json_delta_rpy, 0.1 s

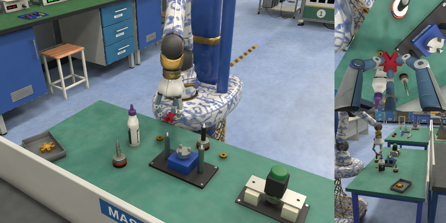R 362 141 133, 2 -1 -100, 98 19 2, 26, tips 0 -21 146, 18 11 146, -18 10 145. Base. Camera 1182 668 715, -72 -48 -50, -55 84 -1

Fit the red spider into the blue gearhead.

{"arm": {"position": {"x": 13.5, "y": 18.4, "z": 2.1}, "rotation": {"roll": 0.1, "pitch": 0.4, "yaw": -1.8}, "grip": 0.08}}
